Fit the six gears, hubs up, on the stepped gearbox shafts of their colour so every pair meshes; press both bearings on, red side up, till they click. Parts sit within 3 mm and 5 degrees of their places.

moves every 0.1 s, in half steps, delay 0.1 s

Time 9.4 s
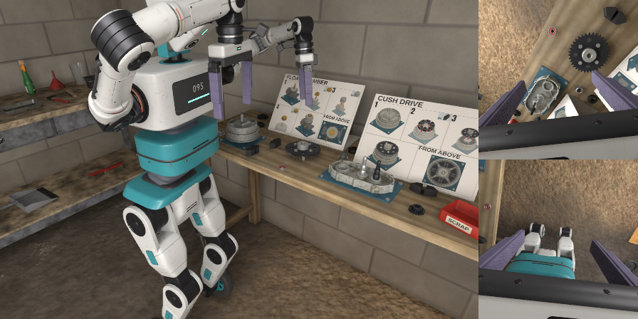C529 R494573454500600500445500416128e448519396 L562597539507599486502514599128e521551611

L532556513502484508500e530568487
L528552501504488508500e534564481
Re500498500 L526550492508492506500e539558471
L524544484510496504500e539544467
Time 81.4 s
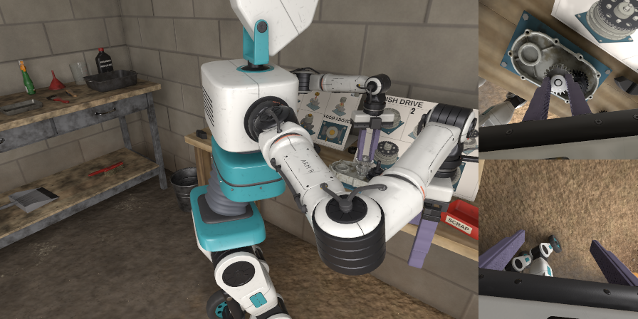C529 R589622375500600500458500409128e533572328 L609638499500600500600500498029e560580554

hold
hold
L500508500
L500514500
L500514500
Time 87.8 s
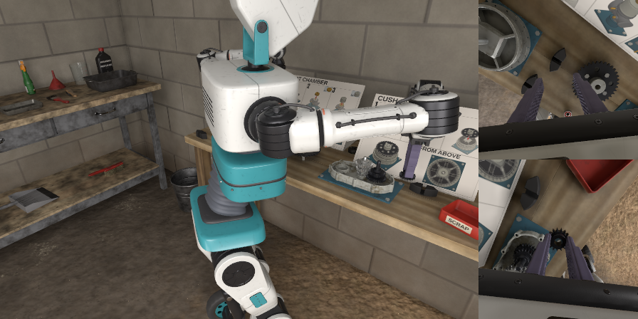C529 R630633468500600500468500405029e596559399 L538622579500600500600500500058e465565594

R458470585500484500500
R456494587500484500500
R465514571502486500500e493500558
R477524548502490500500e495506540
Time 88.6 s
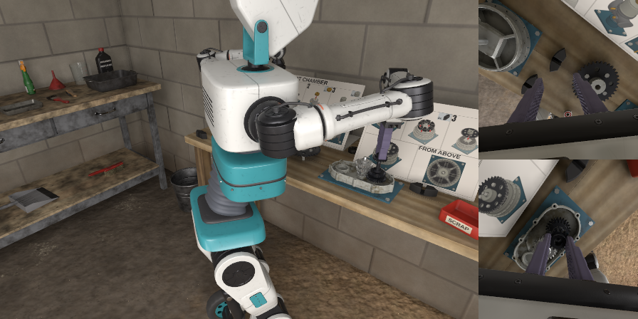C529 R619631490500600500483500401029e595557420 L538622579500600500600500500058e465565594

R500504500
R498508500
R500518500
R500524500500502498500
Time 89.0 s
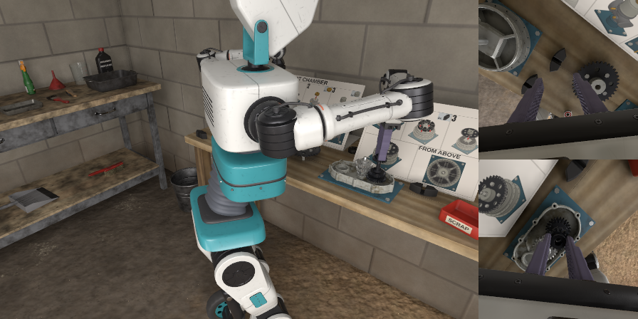C529 R619633490500600500483500401029e595558420 L538622579500600500600500500058e465565594

R500522500500514498500
R500512498500530500500
R500508498500536502500
R500510500500538500500
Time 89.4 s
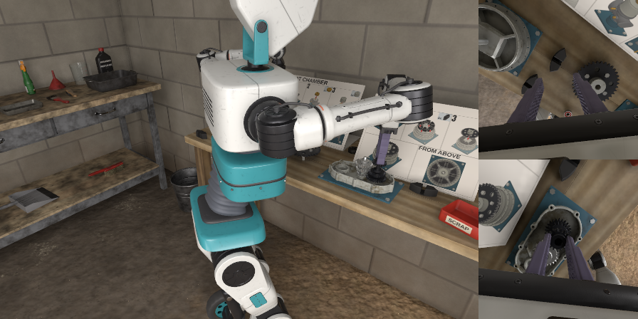C529 R619636490500600500468500405029e595559420 L537622579500600500600500500058e465565594

R498512500500538500500
R498514500500534500500
R498514500500522502500
hold
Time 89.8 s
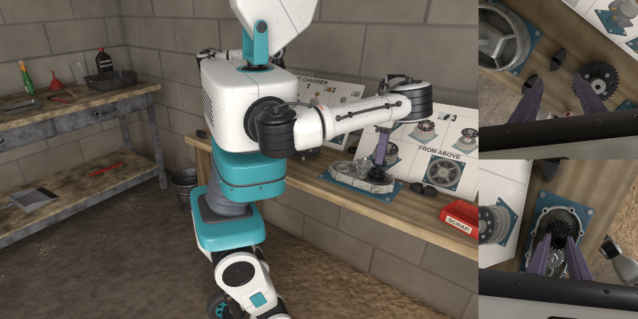C529 R619636490500600500445500416029e595559420 L537622579500600500600500500058e465565594

hold
R498504498500500500500
R498498498500498500500
R498500498500486500500
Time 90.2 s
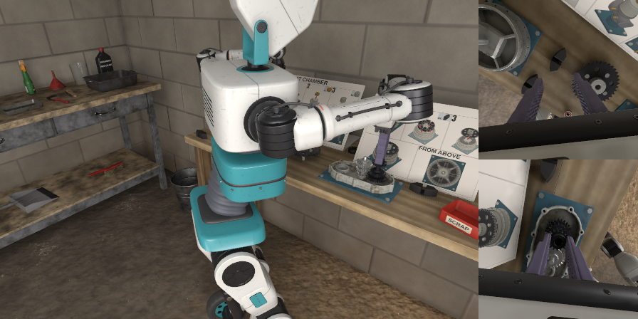C529 R619636490500600500444500417029e595559419 L538622579500600500600500500058e465565594

R500504498500474500500
R500508500500468500500
R500510500498468500500
R500512498498468500500
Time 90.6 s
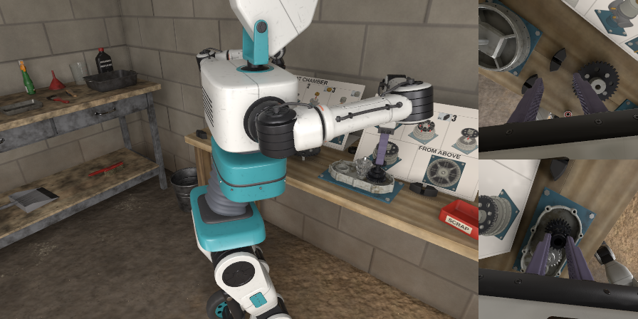C529 R619636490500600501461501408029e595559419 L537622579500600500600500500058e465565594

R500514498500470500500
R500514496500480500500
hold
hold
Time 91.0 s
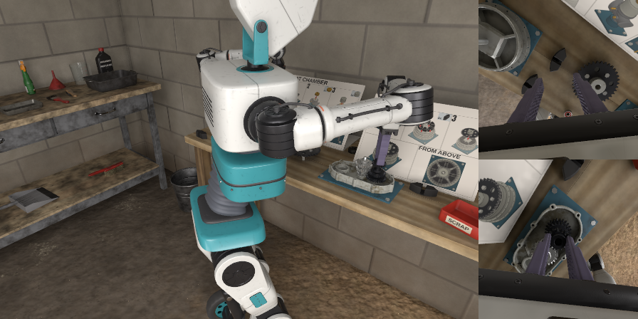C529 R619637490500600501477501403029e595560419 L538622579500600500600500500058e465565594

R500498498498500500500
hold
hold
R500506498
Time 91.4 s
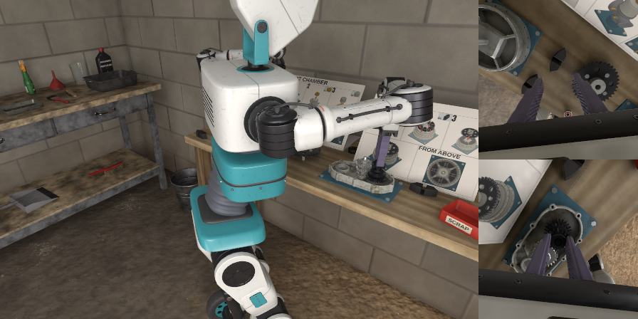C529 R619638490500600500478500403029e595561419 L538622579500600500600500500058e465565594

R500514500
R500516500
R500512500500500500513
hold
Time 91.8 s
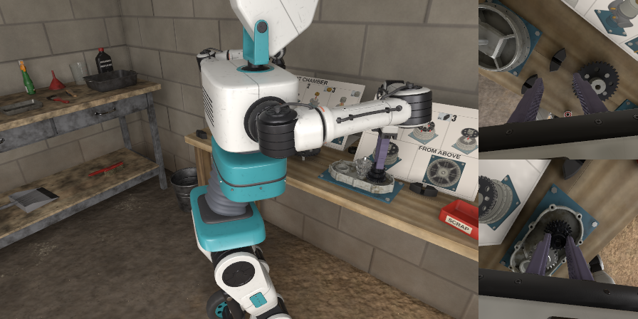C529 R619641490500600500478500403029e595562420 L538622579500600500600500500058e465565594

hold
hold
hold
hold
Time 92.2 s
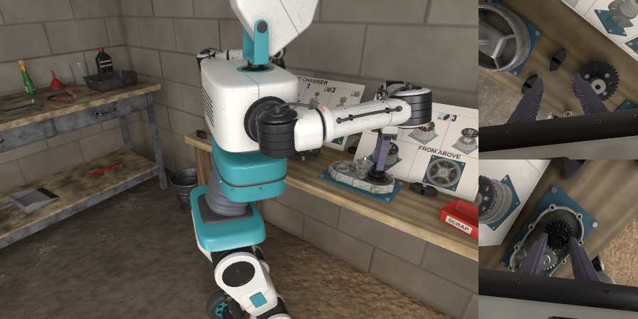C529 R619641490500600500478500403042e595562420 L538622579500600500600500500058e465565594

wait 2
R498468492 L487506532500498500500e478506494
R494436478500502500500 L473510565e460502485
R485438446500504500500 L460512583500496498500
R478462412500504502500 L452514589500494500500
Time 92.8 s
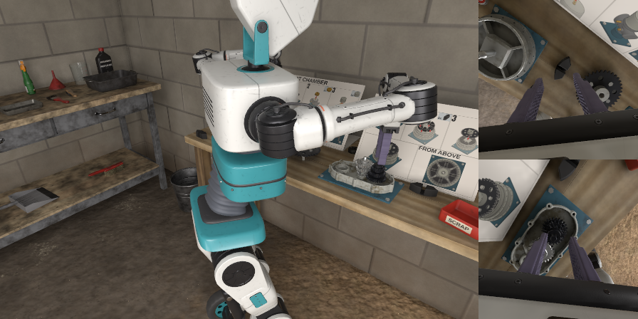C529 R618632487501600500477500403042e595559417 L534623588500600500600500501058e461566593

R476480394500506502500 L448516591
R472488392500506502516e490480392 L444516589502496500500
R470492393498506502500 L438516587502494500500
R470494391498506502500 L434514583502494500500
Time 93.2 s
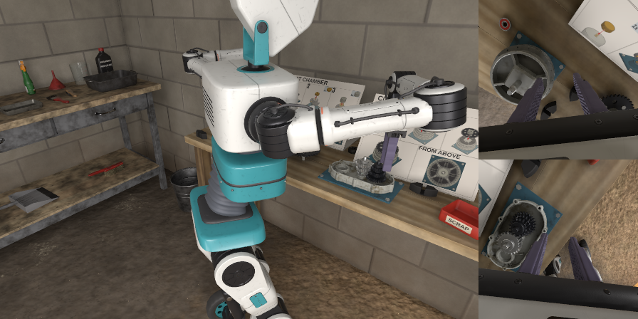C529 R611628461501600501472501404042e594553388 L520628610500600499600500506058e449563586

R472494388498506502500 L431514579502496500500e474500482
R472494388498506502500 L427516575502496500500
R472494390 L423522573502494500500
R472496390498504502500 L421530565502494502500
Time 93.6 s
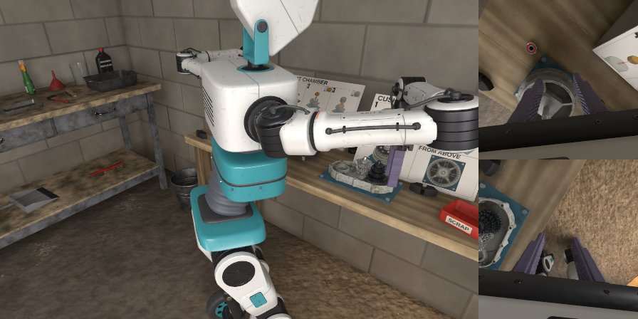C529 R606626441501600501469501405058e588552370 L506631625501600499600499509058e444563583

R472494390498506502500 L433550553502496502500
R472494388498506502500 L449572541502496500500e494512496
R472494388498506500500 L464572527502496500500
R472494388498506502500 L478556514
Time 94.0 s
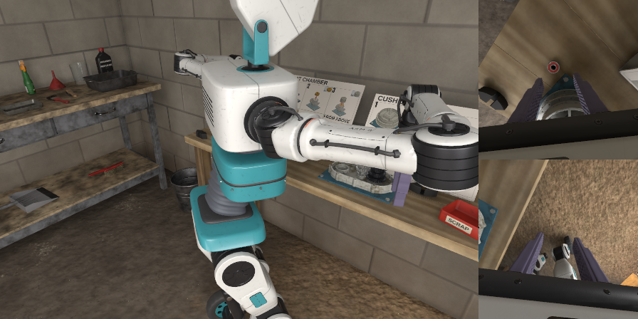C529 R599625417500600501465501406058e573556349 L493643636500600499599500512058e442564582

R472494388498506502500 L490530506502498500500
R472494390498506502500
R472492390498506500500
R474494392498504500500 L500500500
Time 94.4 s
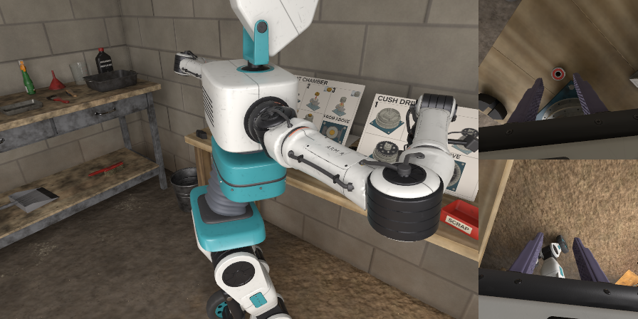C529 R592623390501600501460501408058e546566331 L491649637500600500599500513058e442564582

R476496408498504502500
R483496432
R491498462
hold
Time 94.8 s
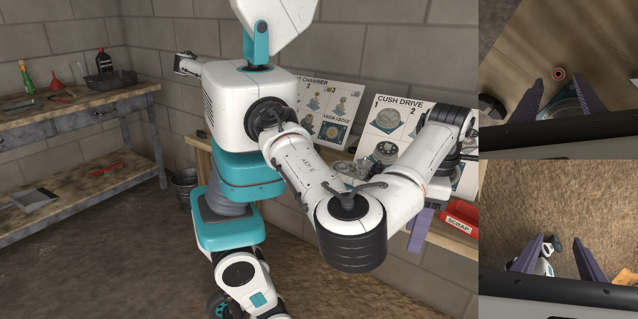C529 R589622376500600501459501409058e534571328 L490649637500600500599500513058e442564582

hold
hold
L500532500500500500488
L502564502
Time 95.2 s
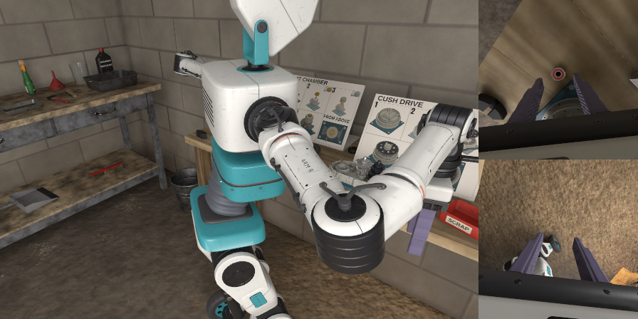C529 R589622375500600500459500409058e533571328 L491649637500600500599499513058e442564582

L502560502
L500540500
L498522498500500500500
L500510498
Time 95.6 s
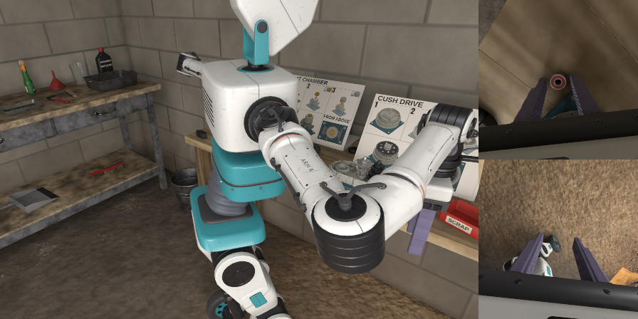C529 R589622375500600500459500409058e533571328 L490661638500600500599500513046e445565584

L502504500
hold
hold
L500500500500500500460
L500500500500500500460
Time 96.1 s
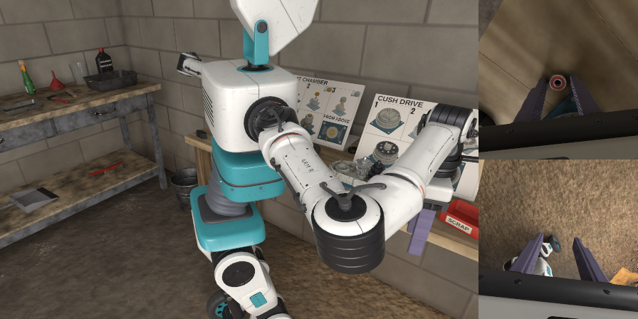C529 R589622375500600500459500409058e533571328 L491662637500600500599500513046e446566584

L500500500500500500460
L500500500500500500462
hold
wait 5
L502466498e488500490
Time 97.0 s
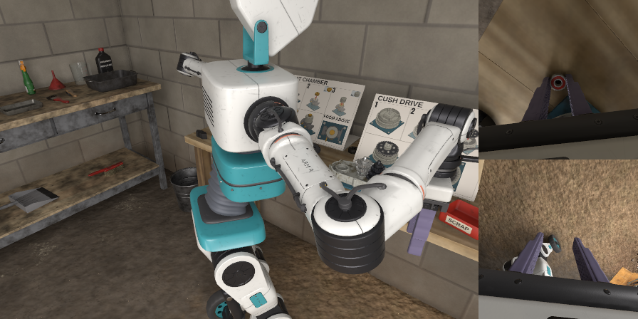C529 R589622375500600500459500409058e533571328 L491662637500600500599500513030e446566585

L506430494500502500500e482494486
L514408486500504500500e482494486
Re500504502 L524402478500506500500
L535408467498506502500
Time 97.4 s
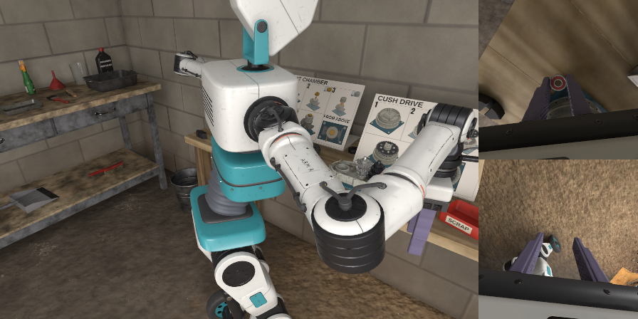C529 R588622375500600500459500409058e533572328 L494644635501600501599499511030e441564581

L545420457498506502500
L563450443498506500500
L575478431498506500500
L579494427498508500500
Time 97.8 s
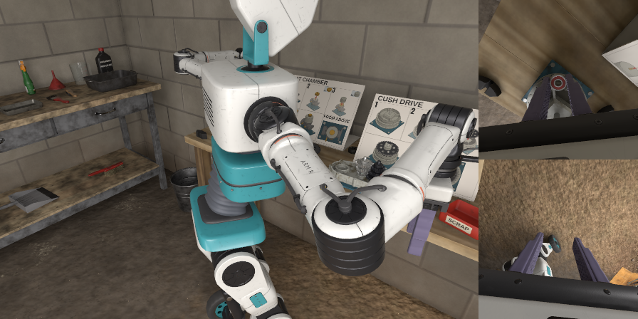C529 R588622375500600500459500409058e533572328 L505632625500600501600500507030e442563582

L579498427498508500500e528506521
L579500425498506498500e536512525
L579498425498506498500
L577498423500506500500
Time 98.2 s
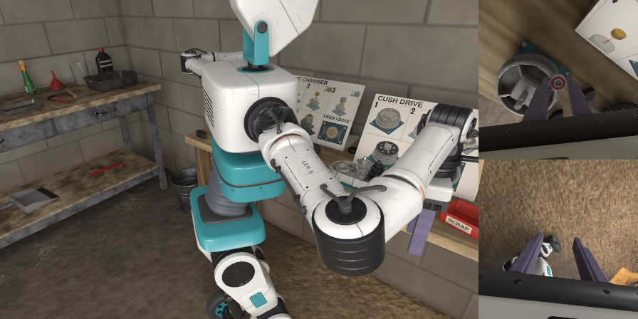C529 R589622375500600500459500409058e533572328 L522631608500600500600500502030e448564586

L575498423500506500500
L575498423498506500500
L575498423498506500500
L575498423500506498500
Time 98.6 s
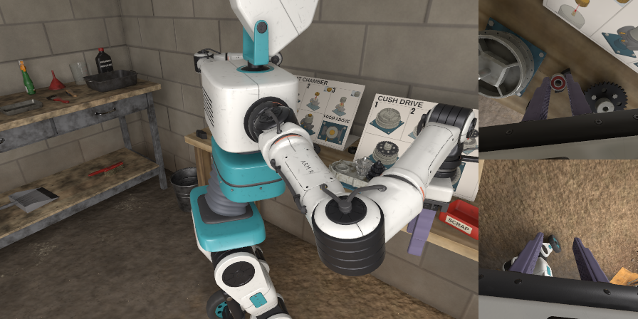C529 R589622375500600500459500409058e533572328 L538631591499600500600501497030e461565593

L575498421500508498500
L573498419498508500500
L571500421498506500500
L571500421498506498500e600510504
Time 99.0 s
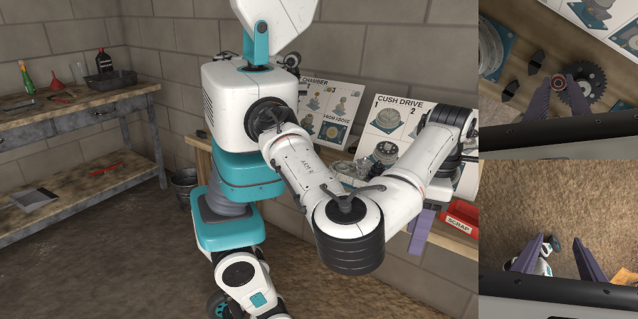C529 R589622375500600500459500409058e533572328 L554631574499600500600501492030e481569598

L571498419500506498500e604504496
L571496419500506498500
L571498419500506500500
L568498417500506500500
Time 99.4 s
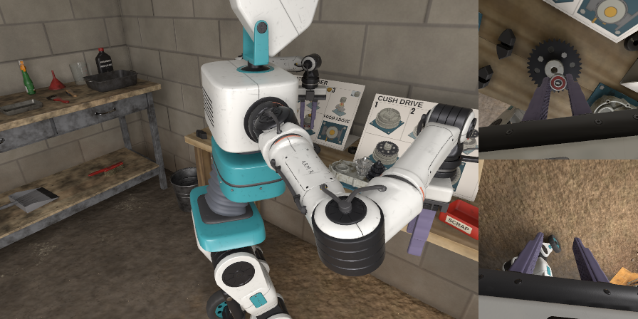C529 R589622375500600500459500409058e533572328 L572630554499600500599501487030e511572596

L568498417500508498500
L568498415498508498500
L566498415498506498500
L566498415500506498500
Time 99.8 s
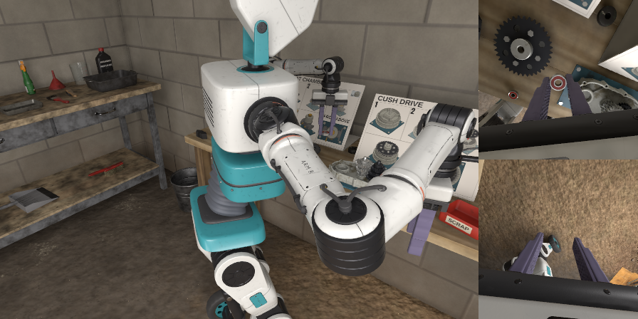C529 R589622375500600500459500409058e533572328 L585630537499600500598501482030e528573589

L564498415500506498500
L564498415500506498500
L564498415498506498500
L564498415498506498500
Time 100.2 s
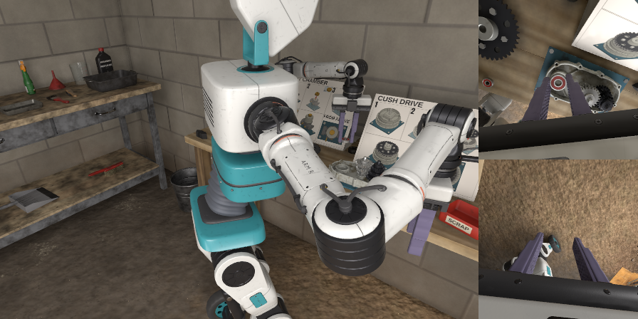C529 R589622375500600500459500409058e533572328 L599629518499600500597501477030e547573574

L562500413500506498500
L562504413500508498500
L560508415500508498500
L547518433
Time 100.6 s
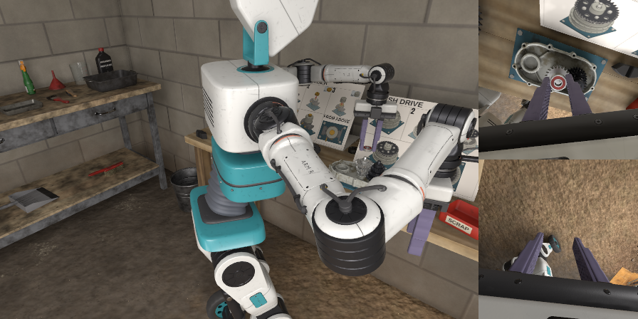C529 R589622375500600500459500409058e533572328 L614630497499600500596501472030e563572549

L533524453500504498500
L518518478
hold
hold
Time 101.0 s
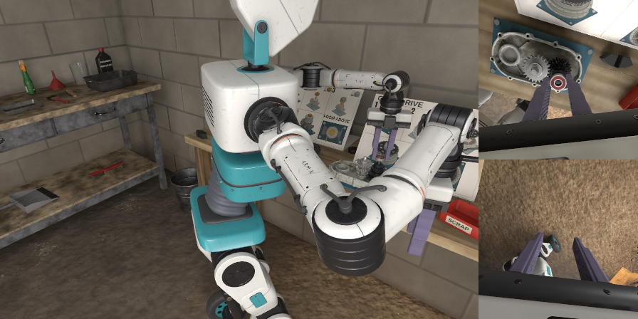C529 R589622375500600500459500409058e533572328 L619634490499600501595501470030e565573542

hold
L500504502
L500508502500498500500
L500510502500484500500
